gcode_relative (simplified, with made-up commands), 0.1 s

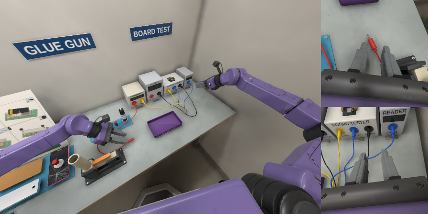R 623 -392 918, 69 32 -64, 42 -91 1, 30. L 407 111 826, -8 -69 -72, -99 12 0, 30. Base. Head -13 48. Camera 127 -18 1333, 65 -15 -74, -23 -97 0

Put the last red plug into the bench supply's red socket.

T2 G91 G1 X-0.7 Y-5.1 Z-5.3
